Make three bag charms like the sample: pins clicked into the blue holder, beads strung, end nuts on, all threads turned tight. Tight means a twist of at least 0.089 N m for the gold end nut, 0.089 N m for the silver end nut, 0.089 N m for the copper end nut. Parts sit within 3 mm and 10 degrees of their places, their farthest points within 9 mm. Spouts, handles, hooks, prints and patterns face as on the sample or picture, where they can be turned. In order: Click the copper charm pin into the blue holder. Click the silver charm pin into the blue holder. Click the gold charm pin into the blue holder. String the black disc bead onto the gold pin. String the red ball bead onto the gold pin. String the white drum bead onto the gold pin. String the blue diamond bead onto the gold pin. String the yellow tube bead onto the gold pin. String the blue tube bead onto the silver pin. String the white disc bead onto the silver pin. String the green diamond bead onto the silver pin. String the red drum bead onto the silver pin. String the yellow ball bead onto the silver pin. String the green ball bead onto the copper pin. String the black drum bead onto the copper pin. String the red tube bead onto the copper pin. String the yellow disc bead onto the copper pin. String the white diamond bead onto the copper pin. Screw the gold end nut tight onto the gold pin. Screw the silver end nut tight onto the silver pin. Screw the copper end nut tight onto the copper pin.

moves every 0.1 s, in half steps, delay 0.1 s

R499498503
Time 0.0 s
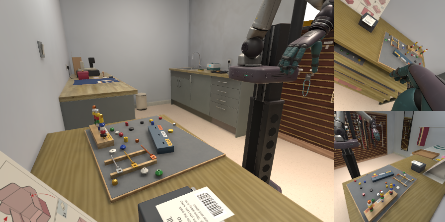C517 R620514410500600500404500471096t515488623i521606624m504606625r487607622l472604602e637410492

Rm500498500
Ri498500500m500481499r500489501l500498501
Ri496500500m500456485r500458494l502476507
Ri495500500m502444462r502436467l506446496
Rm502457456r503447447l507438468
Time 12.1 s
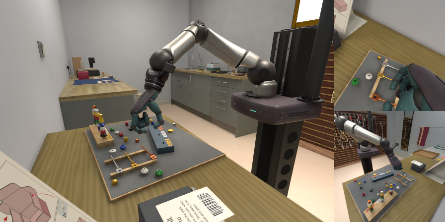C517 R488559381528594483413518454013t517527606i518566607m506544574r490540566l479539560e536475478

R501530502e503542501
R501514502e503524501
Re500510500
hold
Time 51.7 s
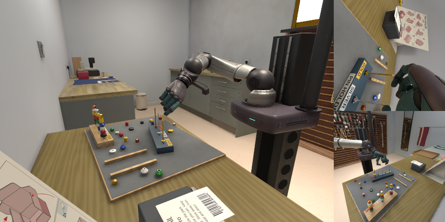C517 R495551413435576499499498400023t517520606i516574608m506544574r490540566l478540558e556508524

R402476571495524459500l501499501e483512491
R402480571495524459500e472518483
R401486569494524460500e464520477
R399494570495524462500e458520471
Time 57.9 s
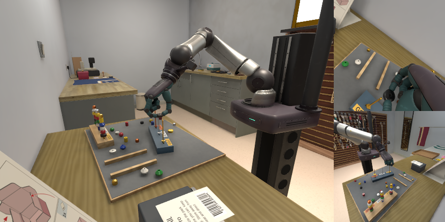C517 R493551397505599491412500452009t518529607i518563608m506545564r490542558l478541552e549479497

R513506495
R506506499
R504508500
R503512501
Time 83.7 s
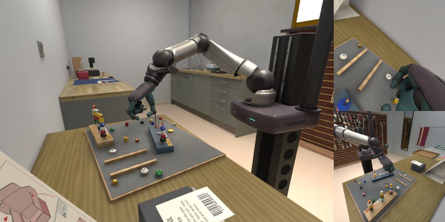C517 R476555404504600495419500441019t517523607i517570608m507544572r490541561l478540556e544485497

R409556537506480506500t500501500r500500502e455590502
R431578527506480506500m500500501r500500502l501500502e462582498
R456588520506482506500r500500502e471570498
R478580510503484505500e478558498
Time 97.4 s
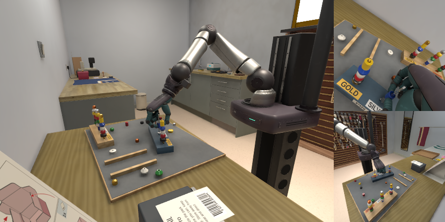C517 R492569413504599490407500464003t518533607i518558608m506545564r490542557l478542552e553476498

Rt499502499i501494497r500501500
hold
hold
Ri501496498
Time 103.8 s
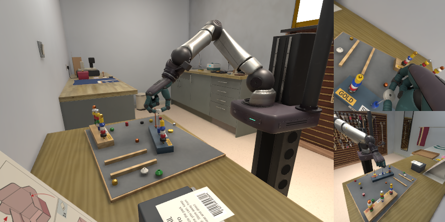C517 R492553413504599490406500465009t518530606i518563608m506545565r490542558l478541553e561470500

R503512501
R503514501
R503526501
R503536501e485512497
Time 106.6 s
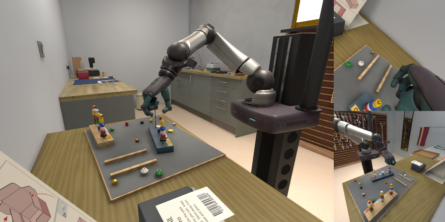C517 R493549393505600495420500440022t516521607i517573608m506543574r491541563l478539558e551475494

R505530378503458505500e423558424
R505538382503456505500r500500502e426564420
R505552390503456505500e432572419
R505566399503456505500e439578424
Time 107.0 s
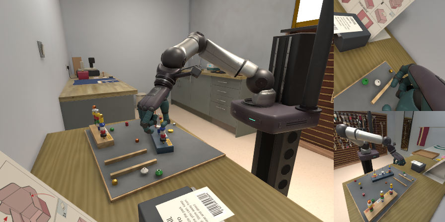C517 R493555372503600498439500421022t517521607i517573608m506543574r490541565l478539559e536485481

R503582420500460504500e447586438
R504590442500462504500e456586454
R503582469500468504500e468578476
R502564487500476504500
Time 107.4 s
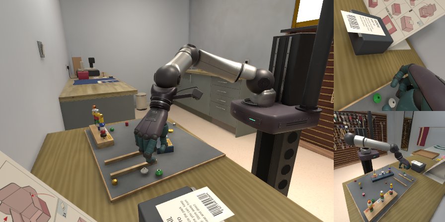C517 R493570358501600500460500408022t516521607i517573608m506543574r490541566l478539559e527500469

R501538497499486503500
hold
hold
hold
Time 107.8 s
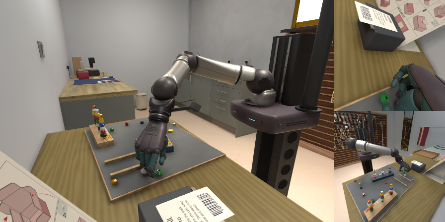C517 R493576357500600500468500405022t517521607i517573608m506543574r490541566l478539559e524507468

R502498503
R502500503t500505500i500495500
R502514503
R502526503i500495500
R502528503t501502500i501495500
R501520502i501495500
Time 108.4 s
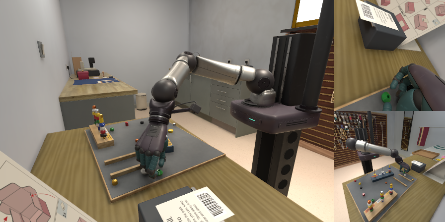C517 R493578357500600500468500405016t517525607i517569608m506543574r490541566l478539559e524508468

Rt501501500i501495500
Rt500503500i500495500
Rt500504500i500495500
Rt500504500i500494500
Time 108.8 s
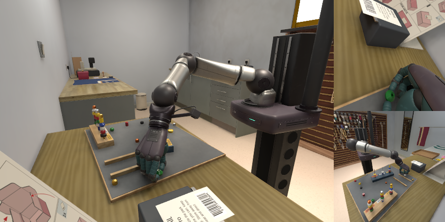C517 R493581357500600500468500405010t518528607i518563608m506543574r490541566l478539559e523509467

Rt500500499i500498499
Rt500502498i501496497m500500498r500500498l501500498
Rm500500497r500500497
Rt501505499i501495498m500500497l501501497
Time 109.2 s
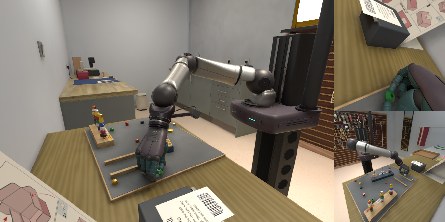C517 R493581357500600500468500405009t517528607i518561608m506543574r490541565l478539559e523509467

Rm500500497r500500497
Rm500500497r500500497l500500498
Rt500503498m500500497l500500498
Rm500500497r500500497l500500498
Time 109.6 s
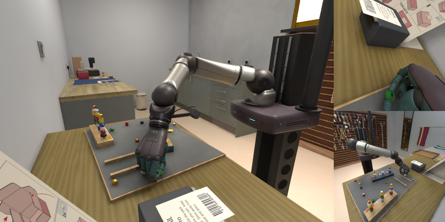C517 R493581357500600500468500405007t518530607i518561608m506544570r490541562l479540556e523509467

R502500503
Rm500500497r500501498l500501498
hold
hold
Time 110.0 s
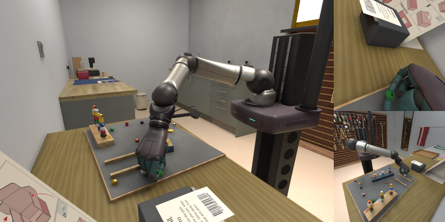C517 R493581358500600500468500405007t518531606i518561609m506544566r490541559l478541553e523509468

R501476502500502500500m500501499r500501499
R502448503500508500500e507472501
R501414513500520500500e519440510
R500396528500532500500e531418519
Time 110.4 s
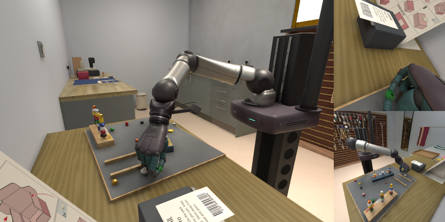C517 R493576358500600500465500406007t518531606i518561609m506544564r490542558l478541553e524507468

R498392554500540500500e545404535
R497400577500542500500e553404550
R494416600500544500500e561412564
R493430614500544500500e569420569
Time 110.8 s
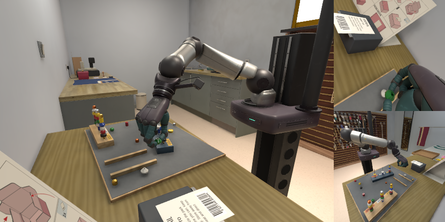C517 R493559367500600500444500417007t518531606i518561609m506544564r490542558l478541553e531491474

R492446621500544500500e574428571
R492456626502544499500e579434568
R493462627502544499500e581442562
R494468629502544499500e582448557
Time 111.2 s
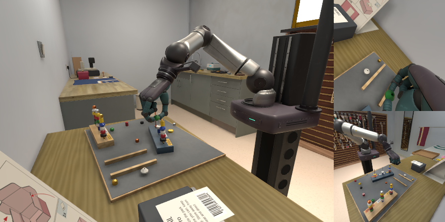C517 R491549389500600500424500435007t518531606i518561609m506544564r490542558l478541553e544478486

R492480626500542500500e578454550
R492496617500540500500e570462539
R496518587500534500500e545474518
R498534554502526499500
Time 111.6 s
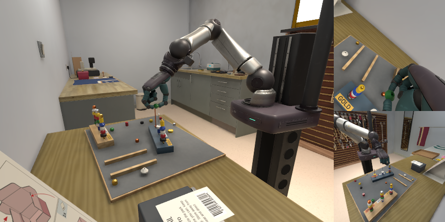C517 R490546410500600500410500456007t518531606i518561609m506544564r490542558l478541553e558469496

R501530522
R500516509500506500500
hold
hold
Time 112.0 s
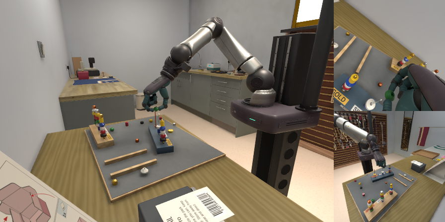C517 R489551414500600500407500464007t518531606i518561609m506544564r490542558l478541553e561467496

hold
R510500497
R517502493
R518504492
R513506495
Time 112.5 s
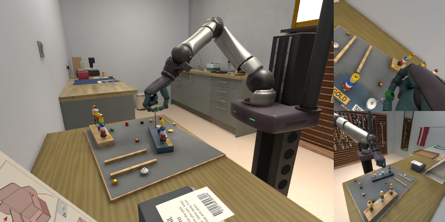C517 R490551414500600500407500464007t518531606i518561609m506544564r490542558l478541553e561467495

R506508499
R503508501
R503510501
R503516501t499502499i501494496
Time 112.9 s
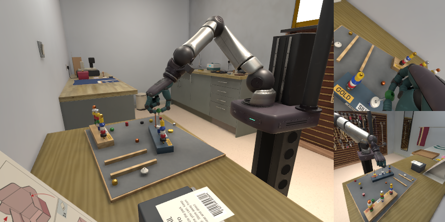C517 R492553414500600500407500464007t518531606i518561609m506544564r490542558l478541553e561466495

R501530502
R501544502
R501552502e475516493
R503552501e474520494
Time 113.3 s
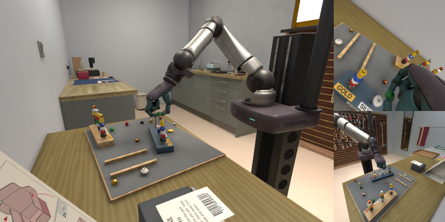C517 R492557414500600500407500464007t517531607i518561608m506544564r490542558l478541553e559467494

R501540502
R501526502
hold
hold
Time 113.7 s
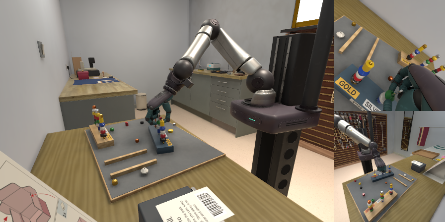C517 R492565414500600500407500464007t517531607i518561608m506544564r490542558l478541553e556470493

hold
hold
Rt500501499i501497499
R503492501t499500500i500499500
R503468501t500498500i500502500
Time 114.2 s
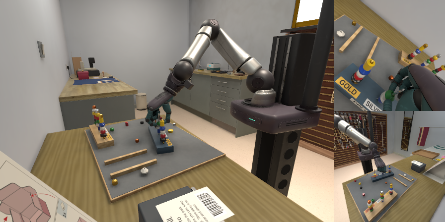C517 R492566414500600500407500464007t517531607i518561608m506544564r490542558l478541553e556470493

R503440501500502500500t500495501i499504499
R502410508500510500500t500492499i499509499m500499502r500500502l500500502e545468507
R505398520500518500500t500493499m500499506r500500503e558464509
R503418555497530499500t500497499m500500506r500499504l501498503e568464515
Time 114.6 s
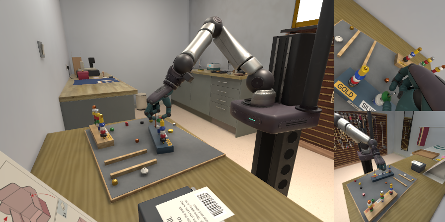C517 R492557414500600500406500466014t517526607i517566608m506544565r490542558l478541553e560466493

R502456590495538498500i500501500m500500506r500500504l501498503e573468519
R500498615495544498500t500501500m500500505r500500502l500500503e565474518
R498526620495546498500r500500502l500500503e553480514
R498542620496546500500r500500502e541486507
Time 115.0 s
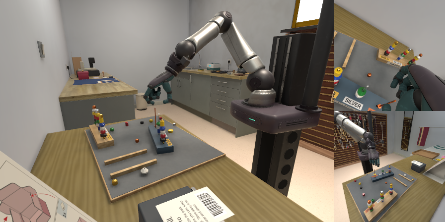C517 R492547427500600497401500486020t517523606i517571607m506544572r490542563l479539557e572460496

R500548619496546500500e531490506
R500550619496544500500r500500502l500500501e522494506
R501550616496544500500r500499501e514498508
R501554616497544502500e507504512
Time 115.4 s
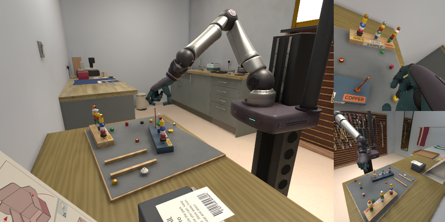C517 R491555448499600494401500514019t517523606i517571607m506543574r490542565l478539559e579458498

R501556612497546502500r500499501e497512515
R500564603497544502500e482522521
R500570587497542502500e471530526
R501568559498534501500e462534526
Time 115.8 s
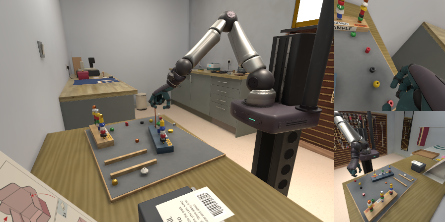C517 R491565467497600492408500540019t517523606i517571607m506543574r490540566l478540559e579460501

R502558536499526503500
R501536513
hold
R503502501500502500500
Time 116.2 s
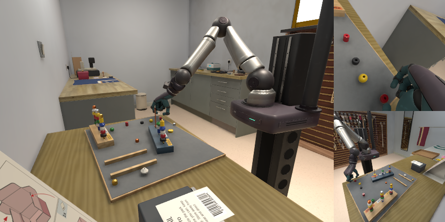C517 R491576476494599491417500555019t517523606i517571607m506543574r490540566l478540559e573466504

R503498501
hold
R502500499t500505500i500495500
R501514497
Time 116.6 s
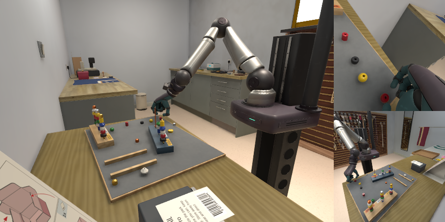C517 R491577476494599491417500556019t517523606i517571607m506543574r490540566l478540559e572466505

R499528498
R499530498i500495500
R500520500t500501500i500495500
R502510499t500502500
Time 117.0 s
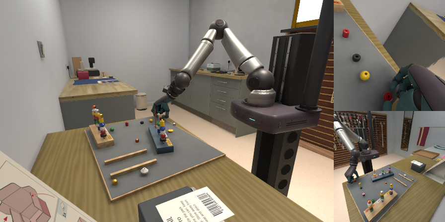C517 R491580475494599491417500556011t517528606i517565608m506543574r490540566l478540559e569469506

Rt500503500i500495500
Rt500504500i500495500
Ri501495500
Rt500500499i500499499
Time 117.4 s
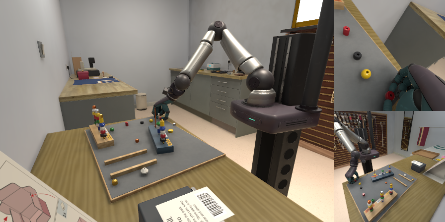C517 R491582475494599491417500556006t517530607i518560608m506543574r490540566l478540559e568470506

Rt501502498i501497498m500500498r500500498l501500498
Rt501503498m500500497r500500497
Rt501504498i501496498m500500497l501500497
Rt500503499m500500497r500500497
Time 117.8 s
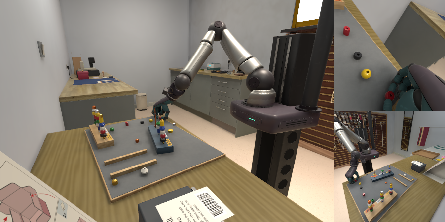C517 R491582475494599491417500556005t518531606i518560608m507544572r490540565l479540558e568470506

Rm500500497r500500497l500500498
Rm500500497l500500498
R502488499m500500497r500500497l500500498
R503470496500498500500
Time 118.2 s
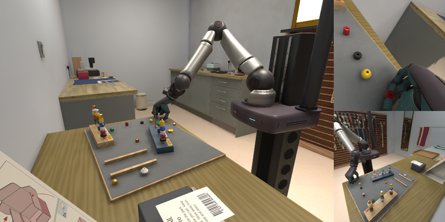C517 R491582475494599491417500556004t518532606i519560608m507544569r490540561l479540555e568470506

R503450480500490500500m500500497r500501498l500501498
R503440452500476500500
R503436427500466500500e529466474
R504438413500460500500m500501499r499501499l500501499e526470476
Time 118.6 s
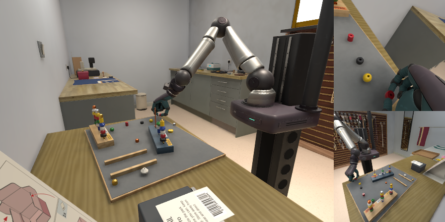C517 R491576474495599491415500553004t518532606i519560608m507544566r491541559l479540553e572465503

R504436408500458500500e522476478
R503436407500458500500e520480482
R502436405500458500500e516486488
R502436405500458500500e510494497
